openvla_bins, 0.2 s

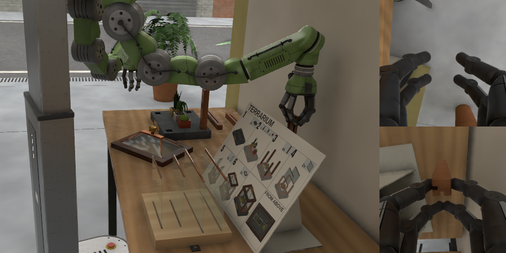R 342 -20 1371, -6 93 35, 97 -3 23, 20, tips 18 -18 146, 18 17 146, -18 7 146, -18 -6 146. L -293 -198 2136, -6 93 35, -52 -33 79, 33, tips 18 25 146, 18 -24 147, -18 -24 147, -18 25 147. Base. Camera 672, 6 -93 -36

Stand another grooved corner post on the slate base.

129 116 124 129 128 128 10 128 128 128 128 128 128 128 128 128 128 128 128 128 128 128 128 128 128 69 128 128 128 128 128 128 128 128 128 128 128 128 128 128 128
